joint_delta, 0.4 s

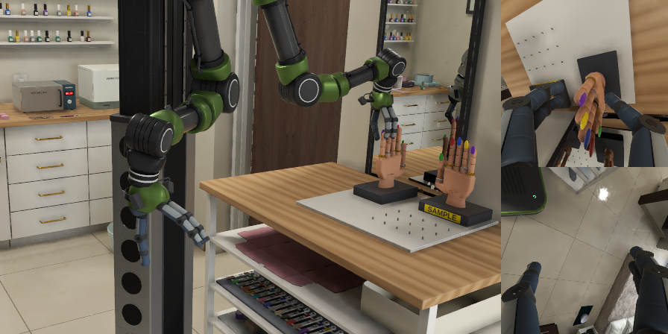R joints 86 -36 125 -10 -90 -86, 142 -371 142, 50 0 -87, 87 0 50, 126, tips 0 -75 146, 12 74 147, -12 74 147. L joints 51 16 92 -24 -102 -107, 380 599 223, 19 -21 -96, -62 73 -28, 60, tips 0 39 145, 12 -38 147, -12 -39 146. Torso joints 816. Base. Camera 708 -1375 637, -36 89 -27, 92 38 4

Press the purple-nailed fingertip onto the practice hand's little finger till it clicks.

L501500536497467485501t500500500i500500500m500500500 B500500500
